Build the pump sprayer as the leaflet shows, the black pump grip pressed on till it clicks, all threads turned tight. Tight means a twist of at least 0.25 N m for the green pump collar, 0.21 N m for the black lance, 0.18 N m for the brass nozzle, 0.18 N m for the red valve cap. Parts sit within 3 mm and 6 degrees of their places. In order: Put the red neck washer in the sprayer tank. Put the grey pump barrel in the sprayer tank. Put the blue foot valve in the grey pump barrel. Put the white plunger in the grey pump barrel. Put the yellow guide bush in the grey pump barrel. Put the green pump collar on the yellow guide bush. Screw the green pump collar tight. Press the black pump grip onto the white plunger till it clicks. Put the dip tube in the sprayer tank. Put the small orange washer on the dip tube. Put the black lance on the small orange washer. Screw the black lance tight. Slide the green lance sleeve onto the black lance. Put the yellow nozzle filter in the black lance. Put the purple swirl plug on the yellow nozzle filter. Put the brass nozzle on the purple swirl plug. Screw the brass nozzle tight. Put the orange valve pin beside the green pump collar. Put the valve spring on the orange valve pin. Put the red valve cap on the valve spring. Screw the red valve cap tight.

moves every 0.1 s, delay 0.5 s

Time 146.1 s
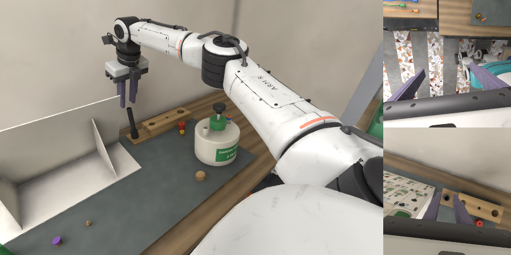C535 R440583405473594521561500579034e516527344 L416537186500600500562500578128e433501120 E449535

R500505500
hold
hold
R500499500500500500466
hold
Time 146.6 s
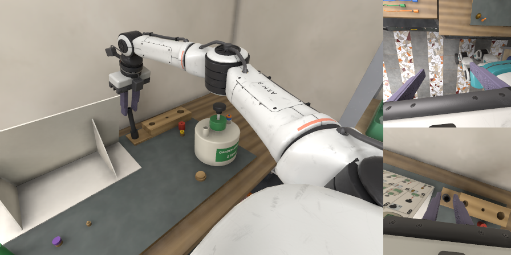C535 R440591405473594521561500579034e518531345 L416537186500600500562500578128e433501120 E449535

hold
hold
hold
hold
R500499500
R500491500
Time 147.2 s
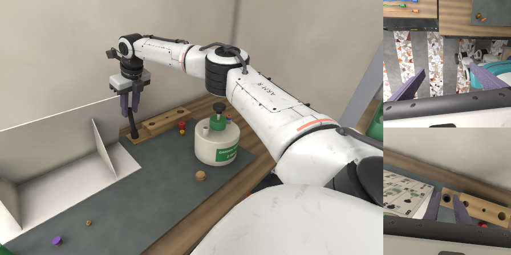C535 R440592405473594521561500579018e518532345 L416537186500600500562500578128e433501120 E449535

R500483500
R503479500500499500500
R508480502500498500500
R522480506500495500500
R536481509500492500500e530491507
R546481509500489500500e539492507
R550482508499488500500e539495505
